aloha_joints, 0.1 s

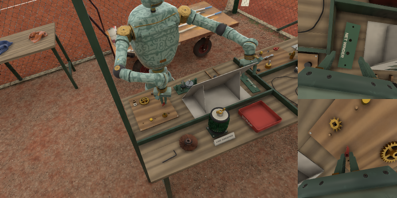R joints 77 32 -75 84 -144 111 44, 543 -184 38, 0 0 -100, -52 -85 0, 13. L joints 65 46 -45 62 -145 93 -33, 626 438 52, 30 -6 -95, -18 -98 0, 71. Torso joints 320. Base. Camera 1354 -483 1025, -66 16 -73, 39 91 -15
[1.132, 0.809, -0.788, 1.086, -2.528, 1.626, -0.572, 0.65, 1.341, 0.562, -1.313, 1.460, -2.510, 1.935, 0.772, 0.12, 0.320, 0.000, 0.000, 0.000]

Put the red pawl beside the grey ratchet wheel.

[1.132, 0.809, -0.788, 1.086, -2.528, 1.626, -0.572, 0.65, 1.380, 0.550, -1.342, 1.488, -2.484, 1.947, 0.672, 0.06, 0.320, 0.000, 0.000, 0.000]
